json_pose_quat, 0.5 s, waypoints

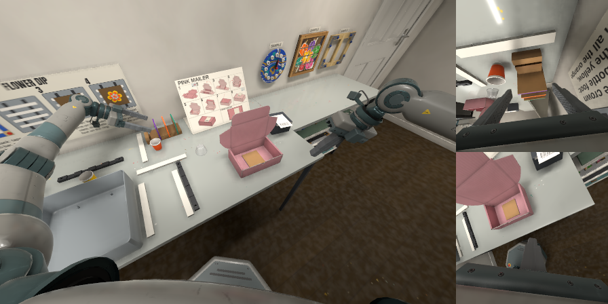R 546 -272 988, 9 34 -94, 3 -94 -34, 0. L 740 516 907, 44 -63 -64, 82 57 0, 108. Base. Camera 134 9 1414, 66 7 -75, 11 -99 0
{"right": {"position": [0.546, -0.272, 0.988], "rotation": [0.171, -0.984, -0.010, -0.046], "gripper": 0.000}, "left": {"position": [0.740, 0.516, 0.907], "rotation": [0.376, 0.422, 0.801, -0.197], "gripper": 0.108}, "base": [0.000, 0.000, 0.000]}

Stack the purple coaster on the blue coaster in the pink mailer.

{"left": {"position": [0.757, 0.488, 0.877]}}
